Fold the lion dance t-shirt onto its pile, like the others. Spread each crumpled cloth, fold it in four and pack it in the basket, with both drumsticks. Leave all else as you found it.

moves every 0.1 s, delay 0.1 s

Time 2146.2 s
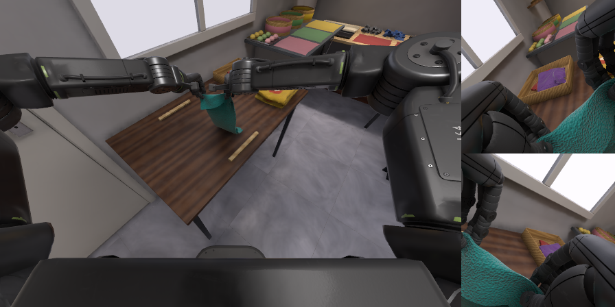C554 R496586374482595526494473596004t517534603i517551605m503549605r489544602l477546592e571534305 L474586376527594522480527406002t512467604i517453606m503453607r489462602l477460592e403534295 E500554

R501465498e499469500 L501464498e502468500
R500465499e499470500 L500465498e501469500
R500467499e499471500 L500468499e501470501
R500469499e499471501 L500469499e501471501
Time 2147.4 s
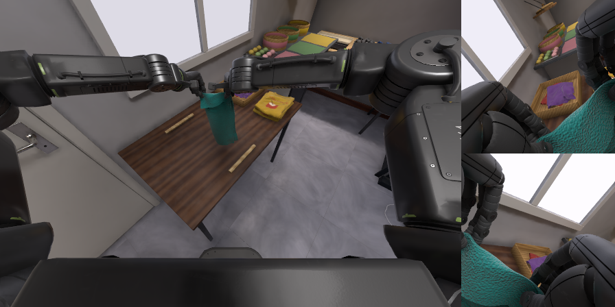C554 R496585374482595526494473596004t517534603i517551605m503549605r489544602l477546592e571534305 L474585376527594522480527406002t512467604i517453606m503453607r489462602l477460592e403533294 E500554

R501471498e498471501 L501471498e502471502
R501476498e498474502 L501476498e502474502
R501484498 L500483499
R500491499
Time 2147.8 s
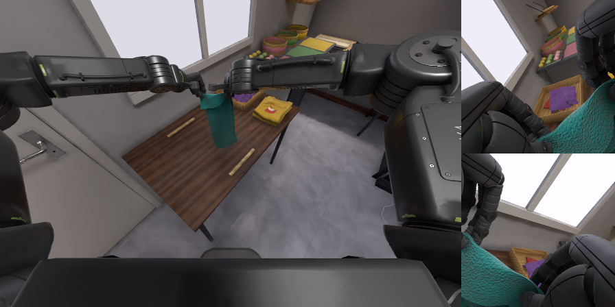C554 R496585374483595526494473596004t517534603i517551605m503549605r489544602l477546592e571533305 L474585375527594522480527406002t512467604i517453606m503453607r489462602l477460592e403533295 E500554

hold
hold
hold
hold
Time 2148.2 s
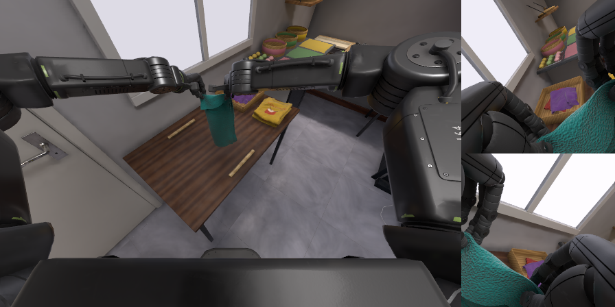C554 R496586374483595526494473596004t517534603i517551605m503549605r489544602l477546592e571533305 L474586376527594522480527406002t512467604i517453606m503453607r489462602l477460592e403533295 E500554

hold
L501499498
hold
hold
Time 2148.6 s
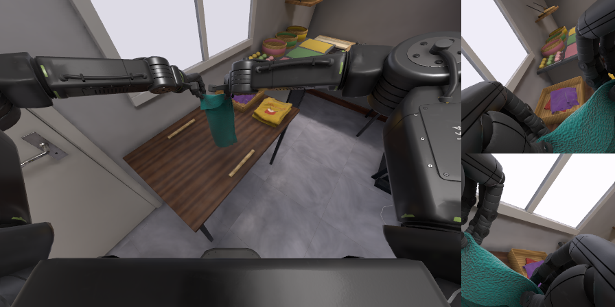C554 R496586374482595526494473596004t517534603i517551605m503549605r489544602l477546592e571533305 L474586376527594522480527406002t512467604i517453606m503453607r489462602l477460592e403533295 E500554

hold
hold
hold
hold
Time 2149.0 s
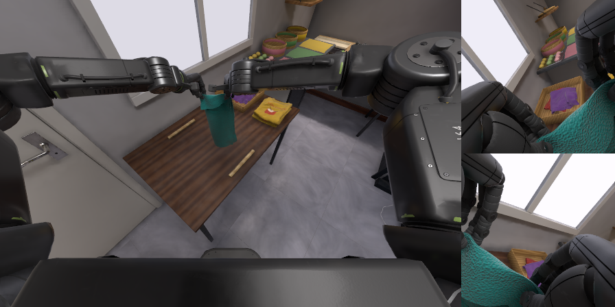C554 R496586374482595526494473596004t517534603i517551605m503549605r489544602l477546592e571533305 L474586375527594522480527406002t512467604i517453606m503453607r489462602l477460592e403533295 E500554

hold
B500499501
B502496502
B505492505
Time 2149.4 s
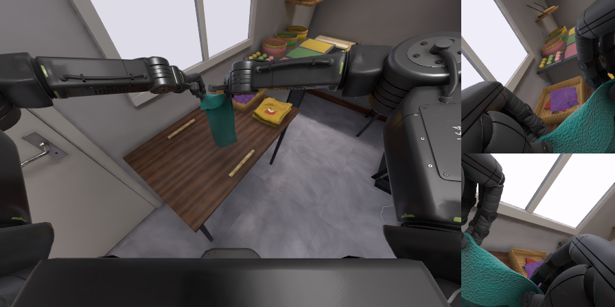C554 R496586374483595526494473596004t517534603i517551605m503549605r489544602l477546592e571533305 L474586375527594522480527406002t512467604i517453606m503453607r489462602l477460592e403533295 E500554

B507488508
B510483511
B512478513
B515473516
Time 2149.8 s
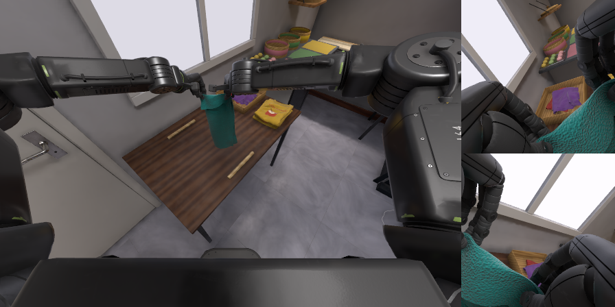C554 R496586374483595526494473596004t517534603i517551605m503549605r489544602l477546592e571533305 L475586376527594522480527406002t512467604i517453606m503453607r489462602l477460592e403533295 E500554

B517469519
B520465522
B522462524
B525458527
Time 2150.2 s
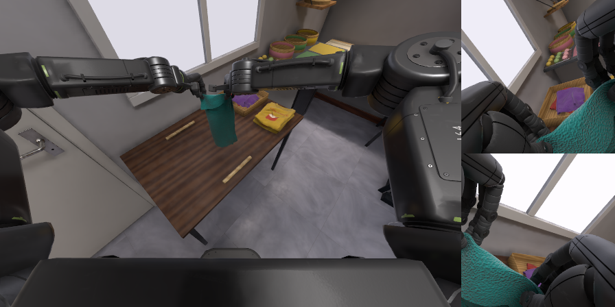C554 R496586374483595526494473596004t517534603i517551605m503549605r489544602l477546592e570533304 L474586376527594522480527406002t511467604i517453606m503452607r489462602l477460592e402533295 E500554

B527454529
B529451531
B530448533
B532445535
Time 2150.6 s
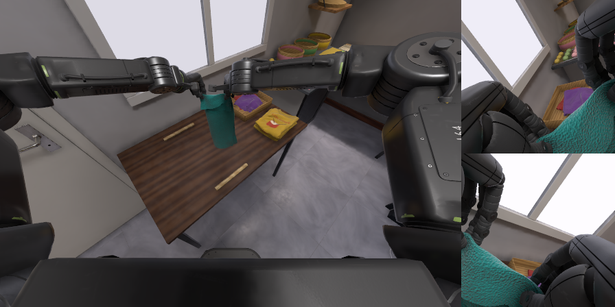C554 R496586374483595526494473596003t517534603i517551605m503549605r489544602l477546592e570533303 L474586376527594522480527406002t511467604i517453606m503452607r489462602l477460592e402533295 E500554

B534442537
B536440538
B537438539
B538436540
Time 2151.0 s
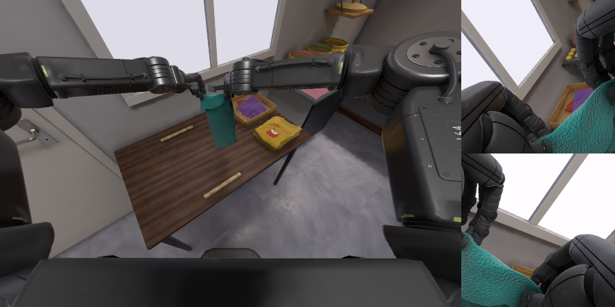C554 R496586374483595526494473596003t517534603i517551605m503549605r489544602l477546592e569533303 L474586376527594522480527406002t511467604i517453606m503452607r489462602l477460592e401533295 E500554

B539434541
B540433542
B540433543
B541432544
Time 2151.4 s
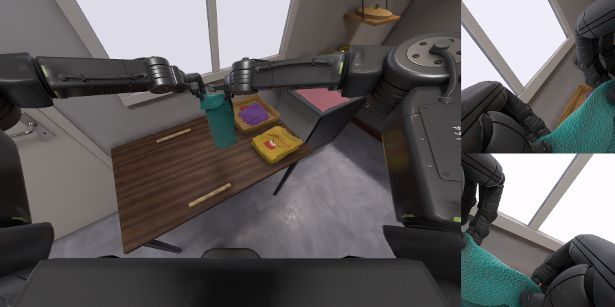C554 R496586374482595526494473596003t518534603i517551605m503548605r489544602l477546592e569533303 L474586376527594522480527406002t511467604i517453606m503452607r489462602l477460592e401533295 E500554

B541432544
B541432543
B540432543
B540433543
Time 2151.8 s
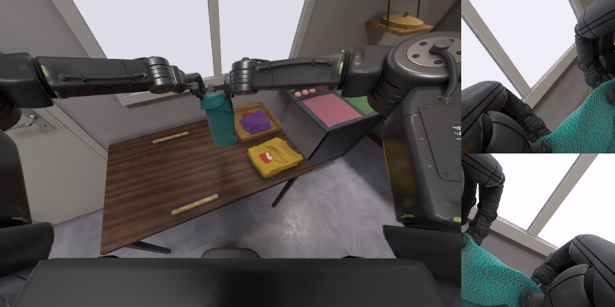C554 R496586374482595526494473596003t518534603i517551605m503548604r489544602l477546592e571533305 L474586376527594522480527406002t510467604i517453606m503452607r489462603l477460592e403533295 E500554

B540434542
Lt505480492 B539435541
B538436540
Li500515494 B536438539
